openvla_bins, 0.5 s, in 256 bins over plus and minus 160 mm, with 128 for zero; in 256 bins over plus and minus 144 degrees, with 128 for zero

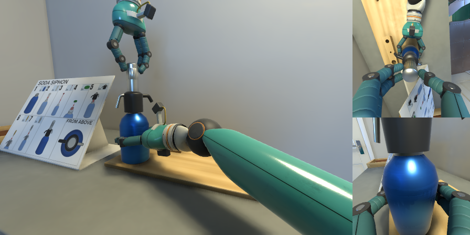R -126 56 420, -77 8 63, 62 -12 77, 69, tips 0 -44 145, 12 42 146, -12 43 146. L -122 -137 385, -1 99 14, -59 11 -80, 29, tips 0 23 145, 12 -24 146, -12 -23 147. Base. Head 23 8. Camera 195, 0 -99 -15

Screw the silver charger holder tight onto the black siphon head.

128 128 128 128 128 128 110 128 128 128 128 128 128 128 128 128 130 128 128 128 79 121 75 128 129 128 128 128 128 128 128 128 128 128 128 128 128
